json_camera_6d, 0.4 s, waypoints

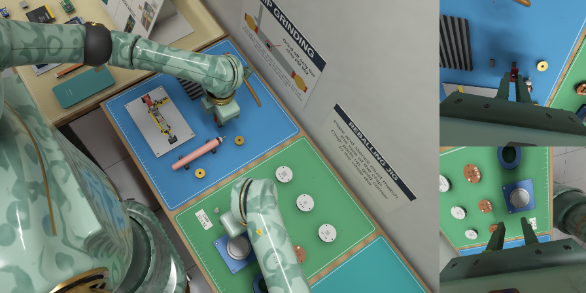R 55 170 874, -2 37 93, -84 50 -22, 34. L -2 -77 1034, -3 37 93, 47 82 -31, 14. Base. Camera 990, 3 -37 -93
{"right": {"position": [0.055, 0.170, 0.874], "rotation": [0.543, 0.786, -0.296, -0.839, 0.498, -0.219], "gripper": 0.034}, "left": {"position": [-0.002, -0.077, 1.034], "rotation": [0.880, -0.429, 0.203, 0.474, 0.823, -0.313], "gripper": 0.014}, "base": [0.000, 0.000, 0.000]}

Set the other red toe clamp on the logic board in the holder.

{"right": {"position": [0.055, 0.169, 0.874], "rotation": [0.550, 0.781, -0.296, -0.835, 0.505, -0.219], "gripper": 0.034}, "left": {"position": [-0.050, -0.070, 1.020], "rotation": [0.998, 0.064, 0.020, -0.053, 0.927, -0.371], "gripper": 0.009}, "base": [0.000, 0.000, -0.001]}
